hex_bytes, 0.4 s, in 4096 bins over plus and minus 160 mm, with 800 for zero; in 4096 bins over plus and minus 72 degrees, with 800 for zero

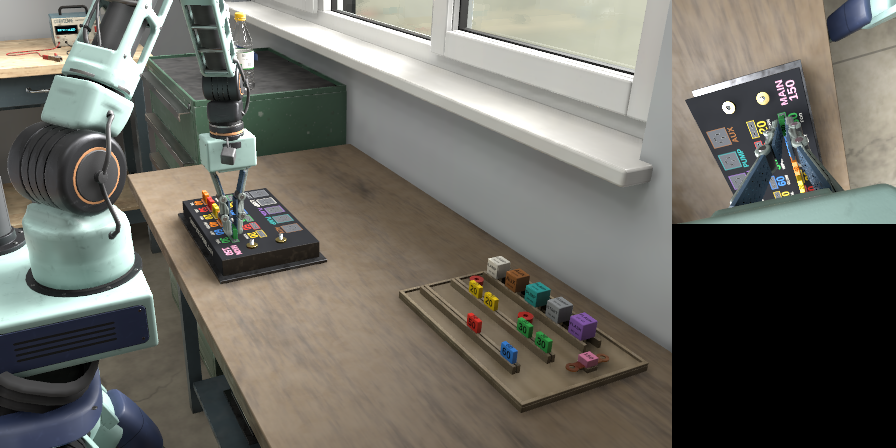R -203 568 1251, 0 100 -1, -91 0 -42, 7. Base. Camera 645, 0 41 91, 100 0 0

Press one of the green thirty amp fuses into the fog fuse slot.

7FD7FF88C800800800FFF800800800
